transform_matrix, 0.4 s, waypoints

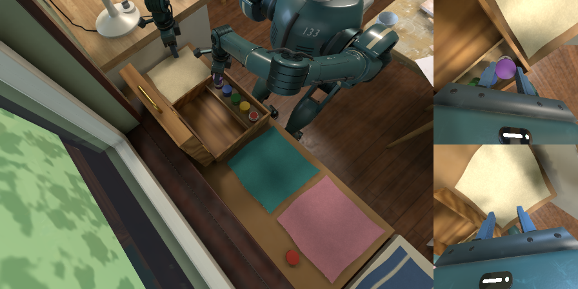R 394 -350 156, -1 -1 -100, -48 -87 1, 47. L 322 -167 91, 11 -13 -99, -77 -64 0, 42. Base. Camera 635 324 829, -14 -33 -93, -77 63 -10
right matrix: 0.875 -0.485 -0.008 0.394 -0.485 -0.875 -0.008 -0.350 -0.003 0.011 -1.000 0.156; gripper: 0.047
left matrix: 0.628 -0.770 0.113 0.322 -0.759 -0.638 -0.129 -0.167 0.171 -0.005 -0.985 0.091; gripper: 0.042
base: 0.000 0.000 0.000

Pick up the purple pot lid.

left matrix: 0.628 -0.770 0.114 0.322 -0.759 -0.638 -0.129 -0.166 0.171 -0.006 -0.985 0.073; gripper: 0.033
